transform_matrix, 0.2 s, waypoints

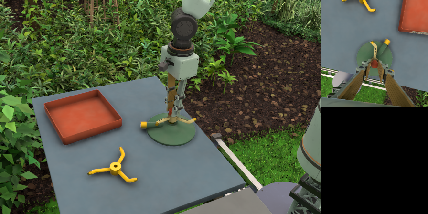R 479 527 108, 0 0 -100, 99 -17 0, 27. Base. Camera -197 1253 833, 58 -56 -59, -66 -75 7
matrix: 0.168 0.986 0.000 0.479 0.986 -0.168 0.004 0.527 0.003 -0.001 -1.000 0.108; gripper: 0.027
base: 0.000 0.000 0.000

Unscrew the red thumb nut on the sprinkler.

matrix: -0.485 0.875 -0.002 0.479 0.875 0.485 0.003 0.526 0.003 0.000 -1.000 0.109; gripper: 0.000
base: -0.001 0.000 0.000
